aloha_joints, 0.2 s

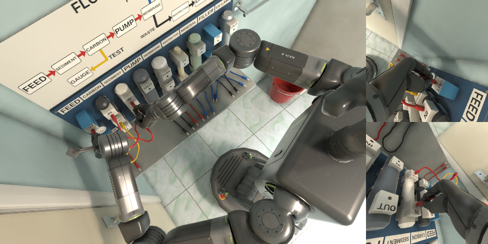R joints 93 -5 -89 76 -127 68 97, 553 173 304, 97 10 -21, -23 38 -90, 0, tips 14 43 124, 24 52 126, 7 53 126, -10 41 64, -21 40 58. L joints 70 53 -56 96 -131 85 -3, 603 349 307, 89 -24 -39, 17 -62 77, 0, tips 13 -44 122, 25 -54 126, 6 -54 127, -10 -41 63, -22 -39 57. Torso joints 380. Base. Camera 151 279 972, 31 -23 -92, -79 -61 -11
[1.227, 0.925, -0.977, 1.674, -2.293, 1.476, -0.058, 0.00, 0.013, -0.044, 0.122, 0.025, -0.054, 0.126, 0.006, -0.054, 0.127, -0.010, -0.041, 0.063, -0.022, -0.039, 0.057, 1.615, -0.093, -1.552, 1.331, -2.208, 1.183, 1.694, 0.00, 0.014, 0.043, 0.124, 0.024, 0.052, 0.126, 0.007, 0.053, 0.126, -0.010, 0.041, 0.064, -0.021, 0.040, 0.058, 0.380, 0.000, 0.000, 0.000]

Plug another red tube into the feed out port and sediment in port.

[1.238, 0.882, -0.986, 1.616, -2.310, 1.452, -0.074, 0.00, 0.016, -0.046, 0.122, 0.024, -0.047, 0.125, 0.006, -0.046, 0.124, -0.010, -0.041, 0.064, -0.021, -0.039, 0.057, 1.606, -0.088, -1.555, 1.267, -2.204, 1.154, 1.647, 0.00, 0.016, 0.049, 0.122, 0.023, 0.047, 0.124, 0.006, 0.046, 0.123, -0.010, 0.040, 0.065, -0.021, 0.040, 0.057, 0.379, 0.000, 0.000, 0.000]
